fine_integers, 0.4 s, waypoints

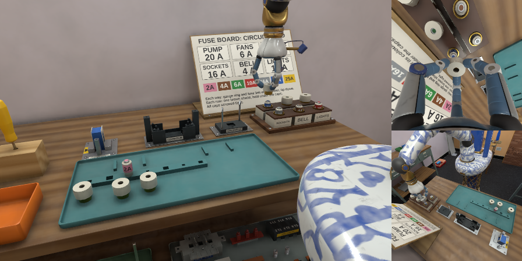R 656 -53 132, -1 1 -100, -46 89 1, 31, tips 0 -24 146, 20 11 146, -20 12 146. Base. Camera -110 384 371, 88 -21 -43, -24 -97 -4
65552,-5293,13229,7383,-30417,-170,3056,0,-2407,14596,1951,1086,14566,-2032,1169,14592,0,0,0

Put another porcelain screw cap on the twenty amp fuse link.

66407,-5897,11713,10285,-29722,-86,1556,0,-698,13784,-107,1,13414,58,-170,13445,7,-11,0
